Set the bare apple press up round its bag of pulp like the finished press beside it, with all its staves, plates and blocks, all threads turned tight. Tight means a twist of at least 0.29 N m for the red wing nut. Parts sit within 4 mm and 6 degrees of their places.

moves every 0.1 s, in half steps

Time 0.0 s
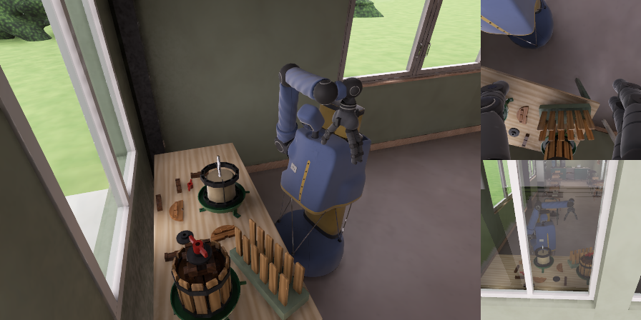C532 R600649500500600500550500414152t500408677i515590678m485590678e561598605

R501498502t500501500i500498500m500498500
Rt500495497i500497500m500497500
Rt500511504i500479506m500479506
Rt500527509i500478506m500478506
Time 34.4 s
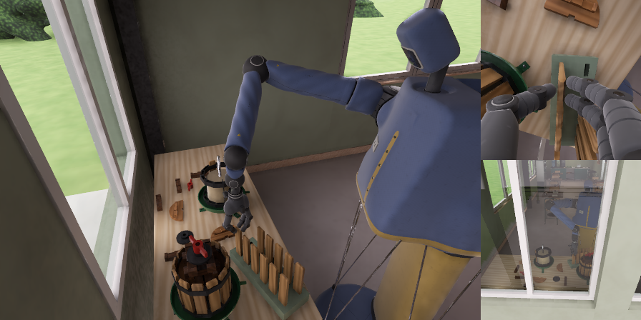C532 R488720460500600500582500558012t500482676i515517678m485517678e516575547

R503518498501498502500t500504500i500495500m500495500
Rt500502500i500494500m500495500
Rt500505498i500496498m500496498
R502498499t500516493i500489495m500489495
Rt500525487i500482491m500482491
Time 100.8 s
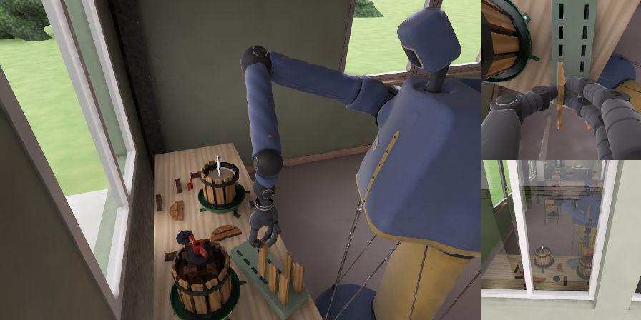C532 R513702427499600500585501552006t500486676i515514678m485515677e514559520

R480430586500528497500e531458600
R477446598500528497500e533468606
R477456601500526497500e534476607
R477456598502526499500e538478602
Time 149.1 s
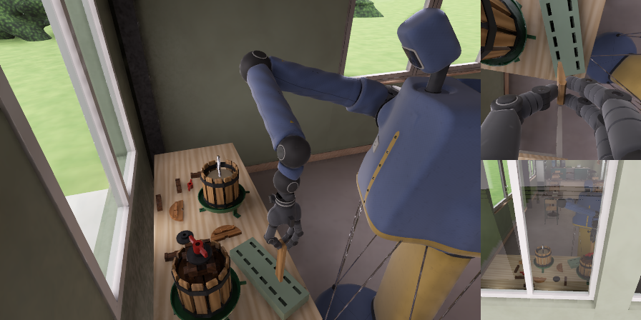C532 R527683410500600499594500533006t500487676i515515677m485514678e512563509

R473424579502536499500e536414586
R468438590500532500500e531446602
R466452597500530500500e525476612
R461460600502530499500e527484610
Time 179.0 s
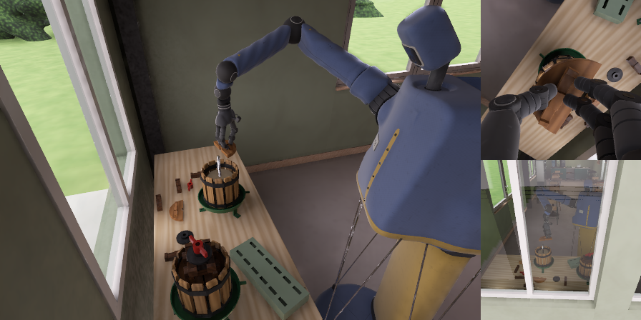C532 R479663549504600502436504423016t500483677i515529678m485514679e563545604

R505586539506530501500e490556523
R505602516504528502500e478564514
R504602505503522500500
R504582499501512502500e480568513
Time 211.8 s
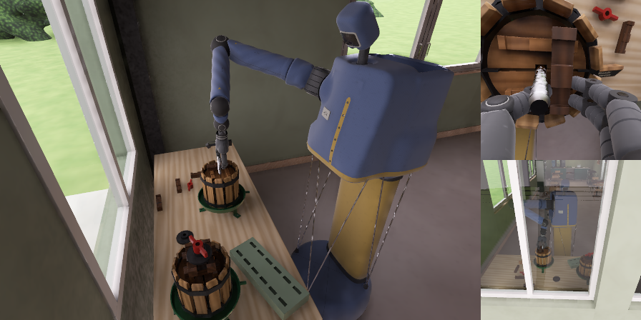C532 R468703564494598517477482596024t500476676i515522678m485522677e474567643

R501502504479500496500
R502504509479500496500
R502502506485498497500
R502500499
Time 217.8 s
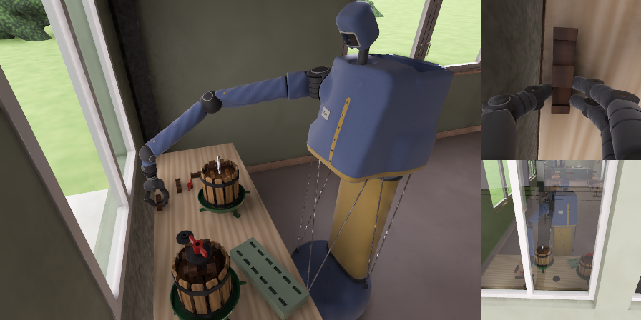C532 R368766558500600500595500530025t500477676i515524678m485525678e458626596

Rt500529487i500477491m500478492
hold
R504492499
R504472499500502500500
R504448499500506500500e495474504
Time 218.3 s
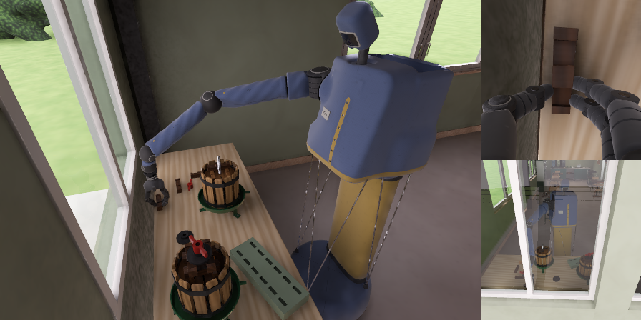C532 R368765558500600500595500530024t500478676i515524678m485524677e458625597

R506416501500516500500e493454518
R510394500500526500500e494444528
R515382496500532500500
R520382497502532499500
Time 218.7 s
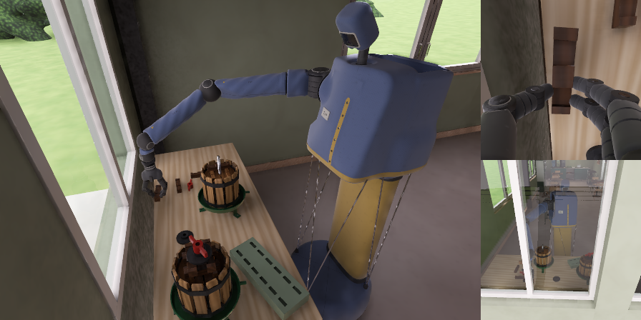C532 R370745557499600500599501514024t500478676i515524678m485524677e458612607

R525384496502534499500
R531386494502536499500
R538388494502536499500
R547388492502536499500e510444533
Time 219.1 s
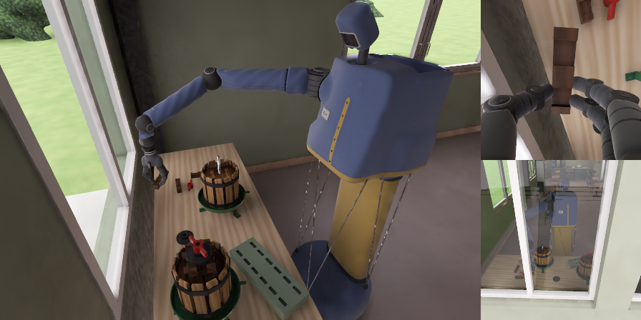C532 R375722557499600501599501489024t500478676i515524678m485524677e460600618

R554392491502538499500e511430527
R561398491504538499500e513428523
R569400488504538499500e515426523
R576410487504538499500e518422517
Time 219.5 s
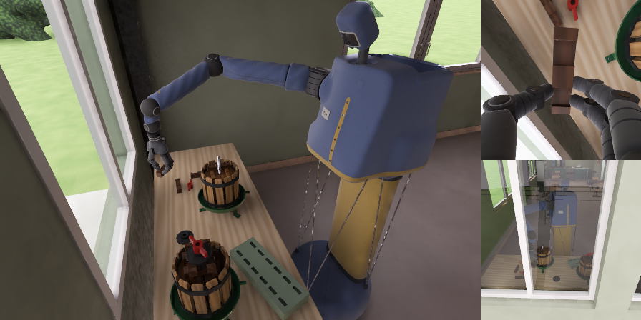C532 R387701555498600503593503463024t500478676i515524678m485524677e464584626

R580414486503538500500e521424521
R589420487503538500500e522428519
R596426487504538499500e523432517
R599432484504536499500e521442514
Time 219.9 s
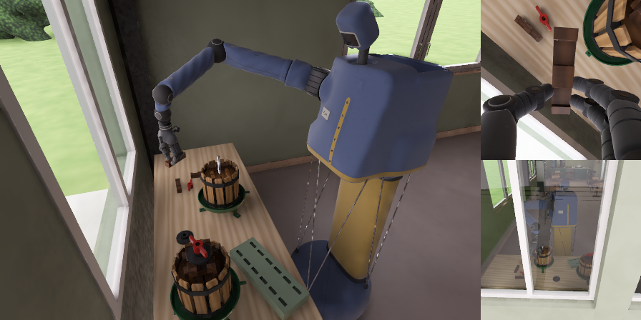C532 R404685553497600505579506440024t500478676i515524678m485524677e469567632

R601438483504536499500e523440510
R603444484503534500500e522446509
R609452481504534502500e522444503
R612456482504532502500e522444499
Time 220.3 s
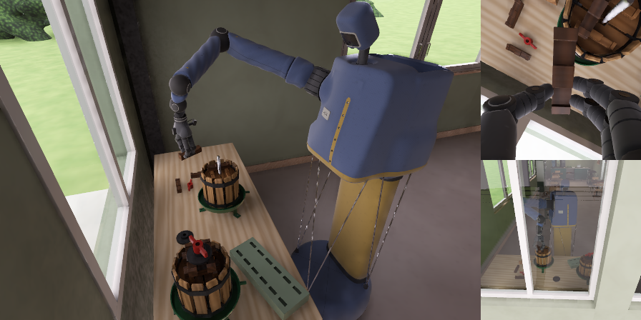C532 R425674550496600508562509422024t500478676i515524678m485524677e475555636

R612460482506532501500e517456499
R612466482504532502500e517456492
R609482481504534502500e516454485
R603500484504534502500e507472482
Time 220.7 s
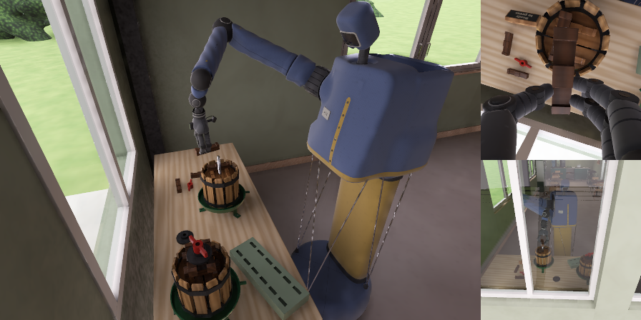C532 R448668547495599511542512410024t500478676i515524678m485524677e479544634

R576540487503530500500e487514483
R544580491501524502500e471546485
R518606497500514500500e464564482
R506606498499506498500e466568486
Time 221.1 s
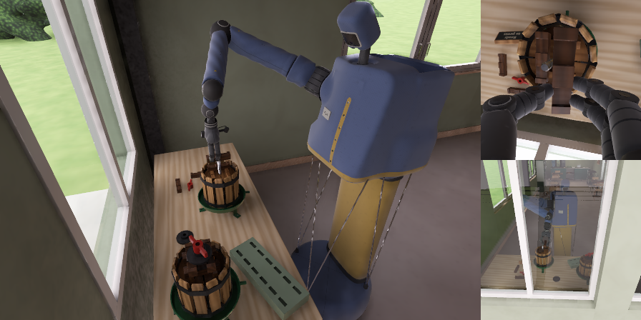C532 R458682546496599514526514404024t500478676i515524678m485524677e475550630

R504586499e471572495
R506560498e478560501
R507530500
hold
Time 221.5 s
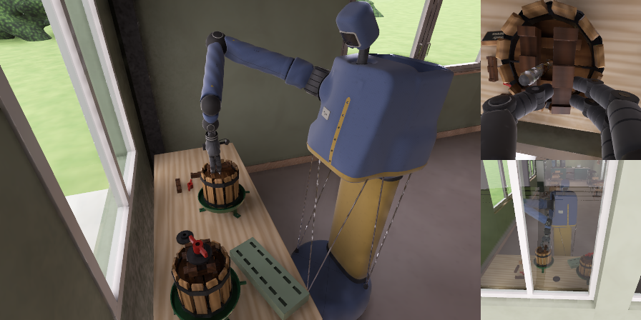C532 R458697546497599513525514404024t500478676i515524678m485524677e470560628

hold
hold
R503514500498504501500
R505530504496508501500
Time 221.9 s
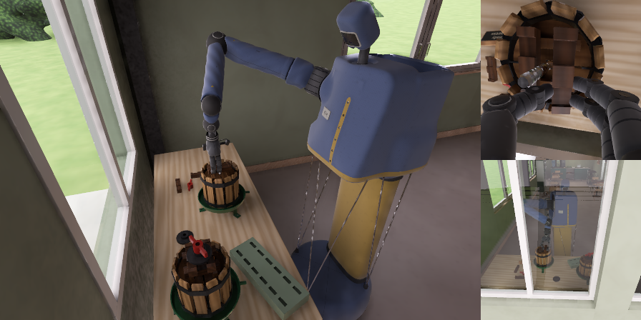C532 R459698546496599513524513404024t500478676i515524678m485524677e470561629

R505530504
R504516499
R504506495
R504500495497500500500
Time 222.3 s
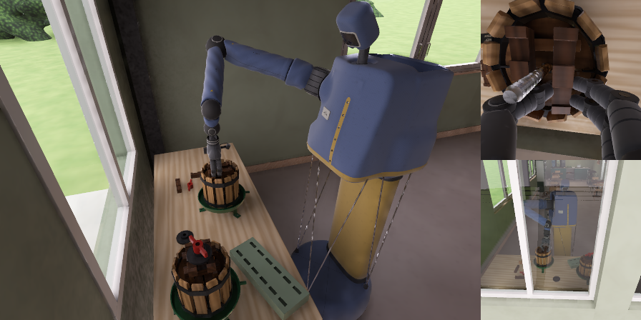C532 R459703546497599511522512403024t500478676i515524678m485524677e469565630

R503500500489500499500
R502502506481500495500
R502504509481498495500t500526488i500477491m500478492
R500504507485498497500e519536561
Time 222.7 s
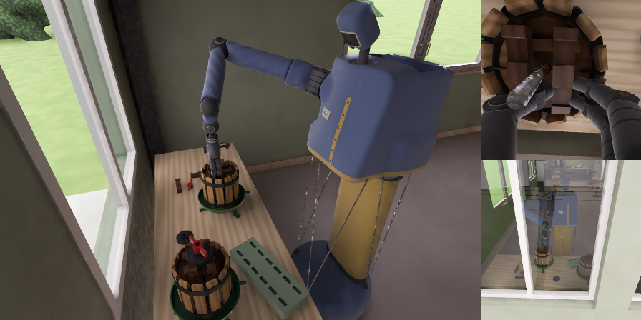C532 R459704547499600501523501403024t500478676i515524678m485524677e472569641

R501502502492498499500
hold
hold
hold
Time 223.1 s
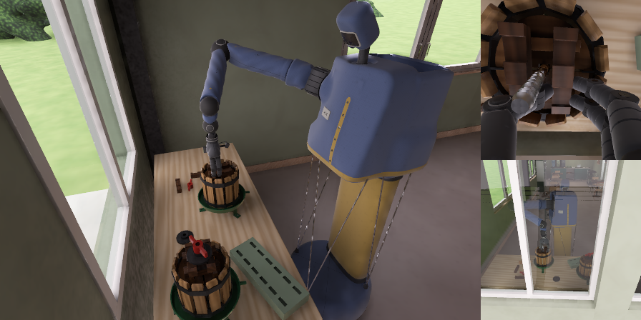C532 R459704547500600497523497403024t500478676i515524678m485524677e473572645

hold
hold
hold
R503498500
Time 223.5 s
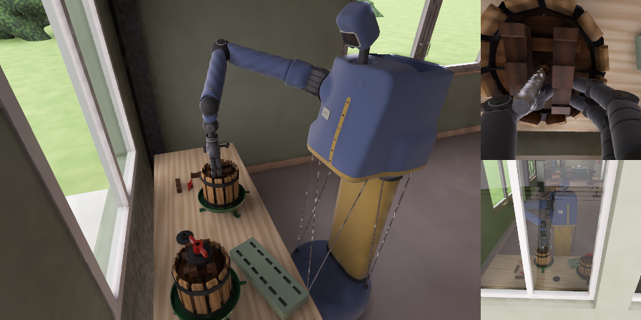C532 R459704547500600497523497403023t500478676i515524678m485524677e474572645

hold
R504496499
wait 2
Rt500514495i500488496m500489496
R502494499t500499500i500499500m500499500
Rt500499500i500501500m500501500
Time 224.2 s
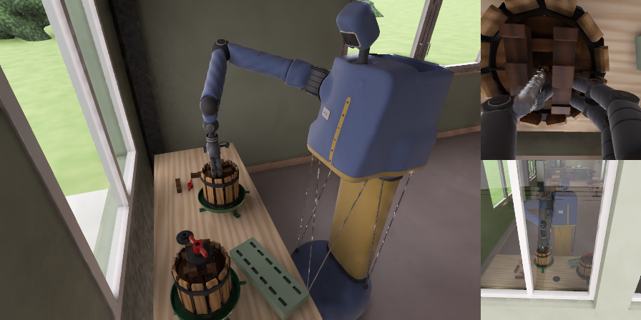C532 R459704547500600497523497403025t500477676i515524678m485525678e474572646

Rt500498500i500503500m500503500
R503494500t500497500i500504500m500504500
R504488499t500492500i500506500m500507500
R503470498500502500500m500505500
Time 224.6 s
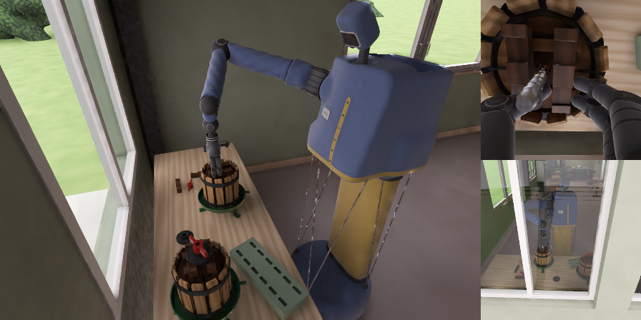C532 R459703547500600497523497403034t500472677i515529678m485529678e474571646

R500452500500506500500i500503500m500502500
R492436509502518499500
R482430519502530499500
R462448536502536499500e524484535
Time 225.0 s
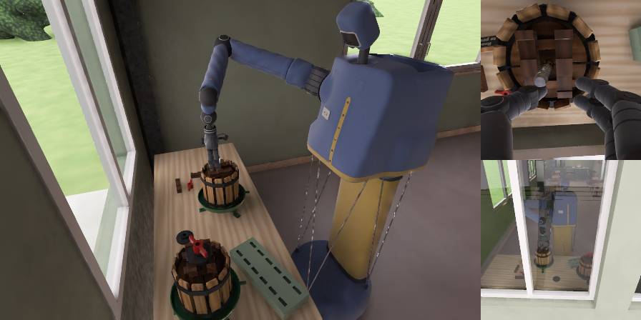C532 R457692549500600497512497401042t500467677i515532678m485532678e477567650

R442476552502536499500e522500539
R430508564502534499500e517518535
R426526567503532500500e512528531
R427532569503532500500e510530530
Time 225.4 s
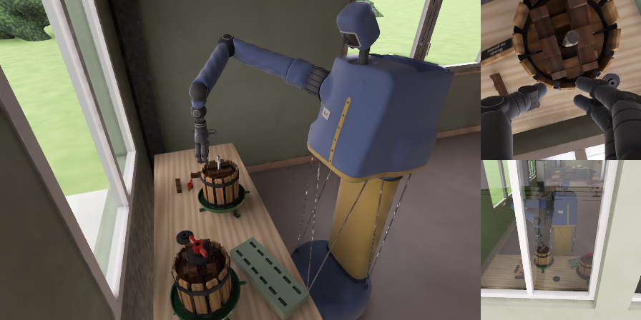C532 R443691562501600498487498401042t500467677i515532678m485531678e481569657

R427532569501532502500e509532528
R427532569501532502500e507528522
R427530569501530502500e503526513
R427530569501530502500e500528510
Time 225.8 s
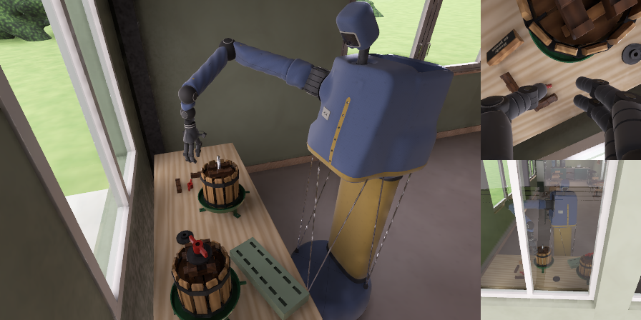C532 R427699576501600498464499407042t500467677i515532678m485531678e483574662

R425532570501532502500e498528507
R426534567502532503500
R427536566502532503500
R429544565502534503500
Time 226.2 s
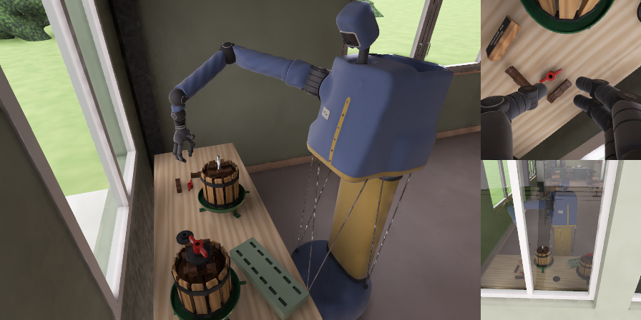C532 R411706591501600499444500417042t500467677i515532678m485531678e482579663

R432552562501534502500e483536485
R437562556501536502500e480540480
R444568548502536503500e477548477
R453580544502538503500e476552473
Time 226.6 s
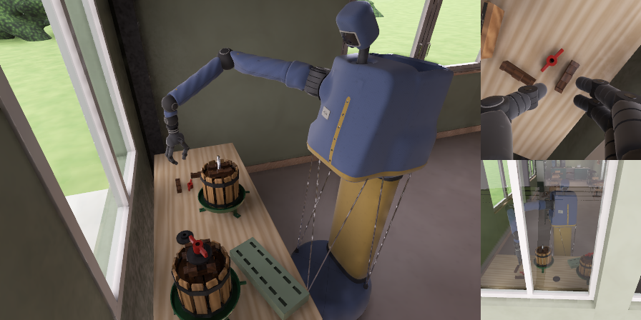C532 R397719603501600499425500434042t500467677i515532678m485531678e478587659

R459588539502538503500
R468596530501538502500
R476600521500536503500
R485604514500534503500e480576470
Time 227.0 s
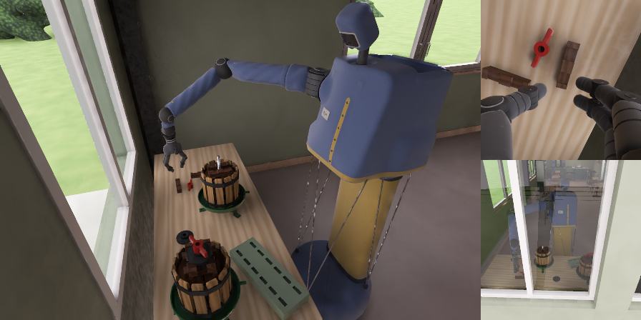C532 R389739611501600500410501457042t500467677i515532678m485531678e474599654

R493600508501532504500e481570469
R497580500501524504500
R503560498501514502500
R504530495
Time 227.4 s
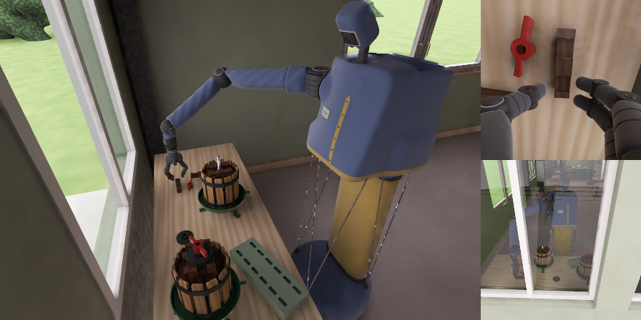C532 R387757612501600500404501474042t500467677i515532678m485531678e472610649

hold
hold
hold
hold
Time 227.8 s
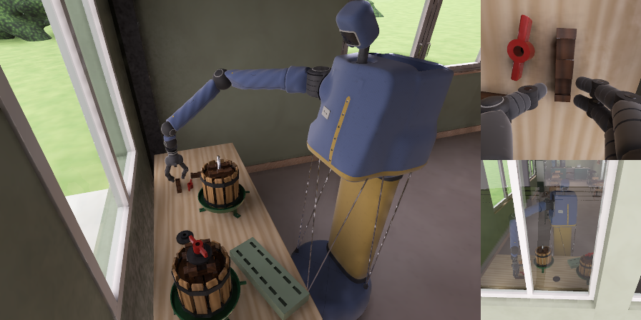C532 R387759612500600500403500474042t500467677i515532678m485531678e472611649

R502496499
hold
R500494497
hold
hold
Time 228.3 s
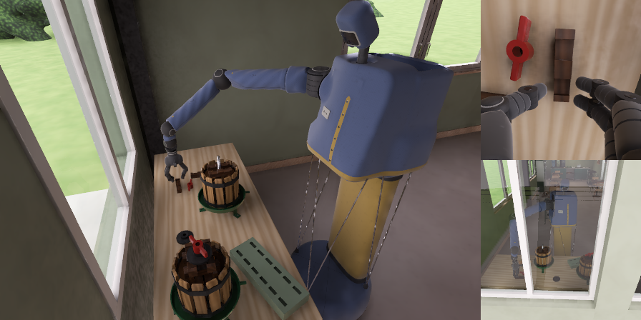C532 R387758611500600500403500474042t500467677i515532678m485531678e472611649

hold
R503512498t500505500i500495500m500496500
R502526496498498501500
R501534494t500505500i500495500m500496500
R500530497t500505500i500495500m500496500
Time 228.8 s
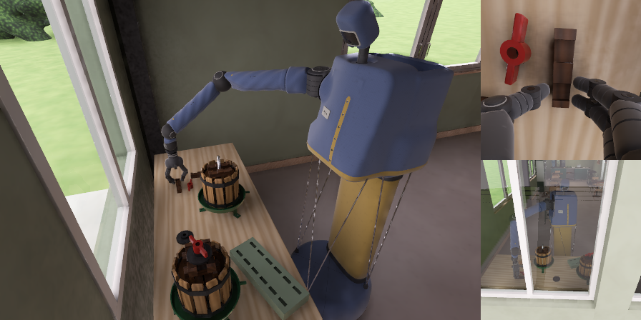C532 R387763611500600500404500473033t500472677i515527678m485528678e471615647

R502518496t500505500i500495500m500496500
R503504498t500505500i500495500m500496500
Rt500499500i500500499m500496500
Rt500510496i500492497m500493498
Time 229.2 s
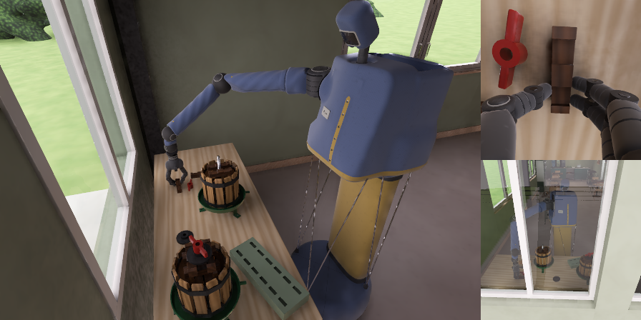C532 R387766611500600499404500473027t500475677i515524679m485525678e471616646

Rt500521491i500484494m500486495
Rt500530487i500478492m500480492
Rt500528487
R503492498t500527488i500478492m500480492
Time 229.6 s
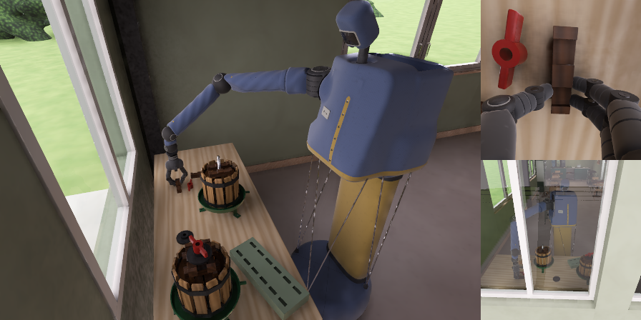C532 R387766611500600499404500473024t500477676i515523678m485524678e471617646

R503474498
R503452498
R506422498
R510398497
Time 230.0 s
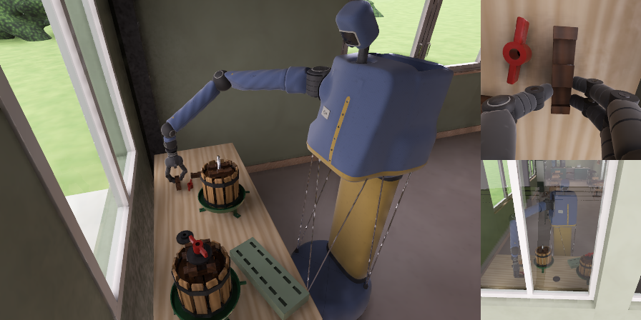C532 R387758610500600500404499473024t500477676i515523678m485524677e472612650

R514386492e510444525
R519386485e511446524
R527390479500500500500e515448523
R532392476
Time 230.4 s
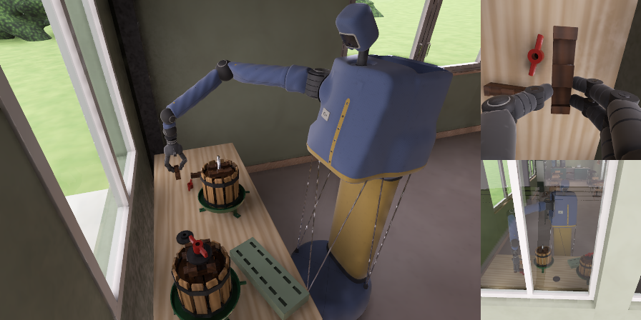C532 R390735608498600499404498473024t500477676i515523678m485524677e477599658

R542398470500500500500
R549400465500500500500
R557408459501500502500e521462524
R562414452500502503500
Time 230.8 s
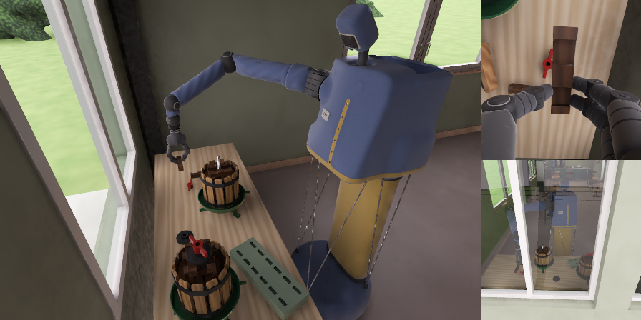C532 R400716601497600499404497473024t500477676i515523678m485524677e482590666

R568420448
R573428447498500501500
R577436443498500501500e515480516
R580444441498500501500e513480513
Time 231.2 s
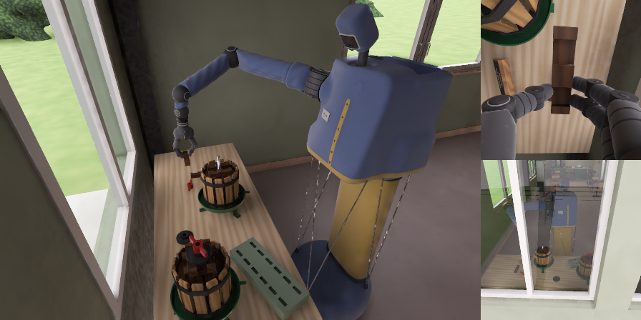C532 R414701591493600499404493474024t500477676i515523678m485524677e487585671

R584450438498500501500e509482508
R587454436498500504500e508490507
R584454435e503486500
R587456436500500503500e499484496
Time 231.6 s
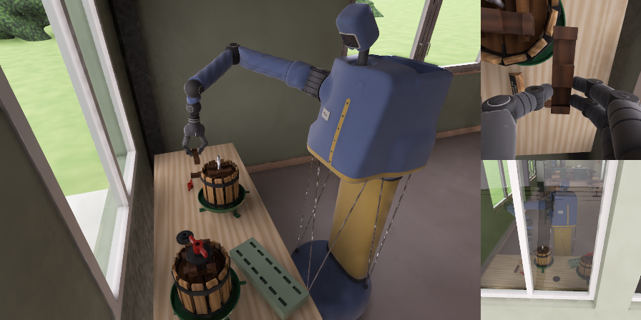C532 R431691578490599498404490474024t500477676i515523678m485524677e489581672

R587456436500500503500e495482491
R585462437497500502500e496480488
R582484439497502502500e491468479
R574510446e484474469
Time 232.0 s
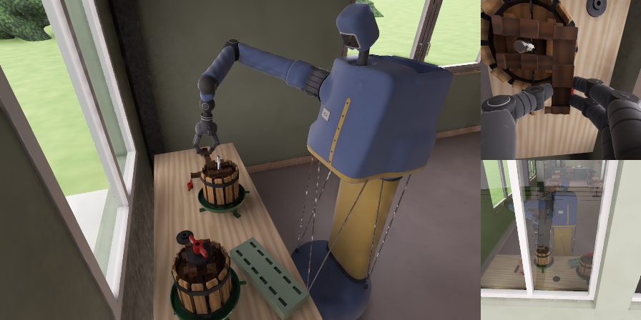C532 R448685566487599497404486475024t500477676i515523678m485524677e488575669

R549532462500500500500e483496478
R521540484e488520491
R508530497e496522505
Re502512509
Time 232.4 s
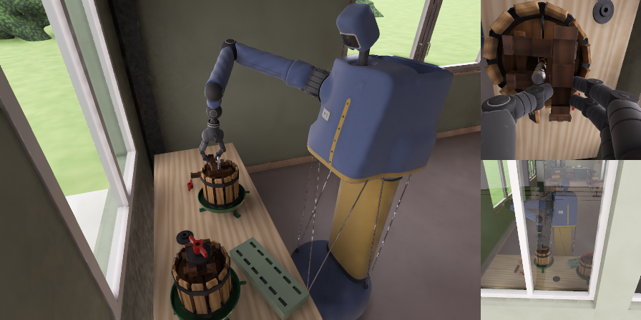C532 R454692561487599497404486475024t500477676i515523678m485524677e484575664

hold
hold
hold
Rm500479491
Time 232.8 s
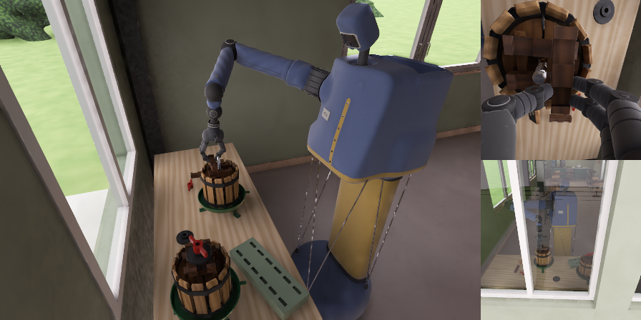C532 R454692561487599497404486475024t500477676i515523678m485524677e484576665

R503504498497502502500
R506518495494504505500
R509524495494504505500
R506518498
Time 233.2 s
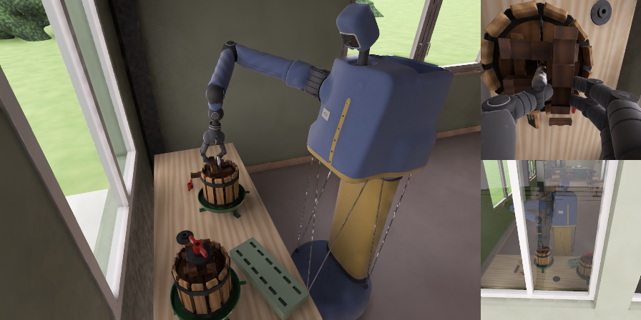C532 R455696561484599494404483477023t500477676i515523678m485523677e485578666

R503510498
R506504498
R504500499502500496500
R499500498503500485500e491494485
